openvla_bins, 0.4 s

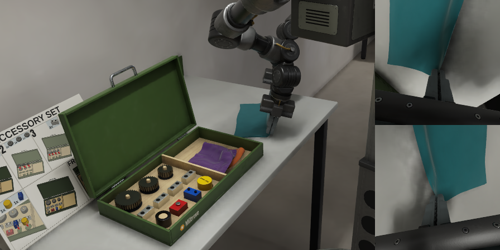R 338 -100 1818, -17 85 49, -97 -23 7, 2. L 292 17 1598, -16 85 49, 97 23 -7, 2. Base. Camera 795, -9 -88 -46

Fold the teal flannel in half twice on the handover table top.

131 128 128 124 134 116 52 130 129 128 125 135 116 52 128 128 128
